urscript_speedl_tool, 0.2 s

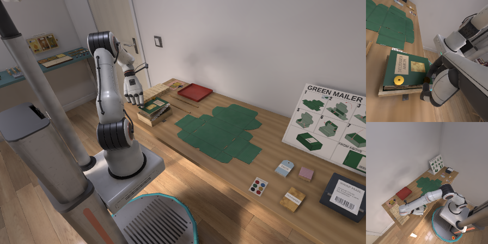R -325 660 1068, 1 100 0, 27 0 -96, 8, tips 24 46 155, 25 85 155, 9 64 89, -15 61 80, -31 60 72. Base. Camera 749, -6 60 80, 99 10 0

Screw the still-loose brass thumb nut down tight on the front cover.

speedl(in_tool([-0.002, -0.009, 0.003, -0.01, 0.04, 1.78]), a=5)
rq_move(255)
set_thumb([0.000, 0.000, 0.000])
set_index([0.000, 0.000, 0.000])
set_middle([0.000, 0.000, 0.000])
set_ring([0.000, 0.000, 0.000])
set_little([0.000, 0.000, 0.000])
set_base([0.000, 0.000, 0.00])
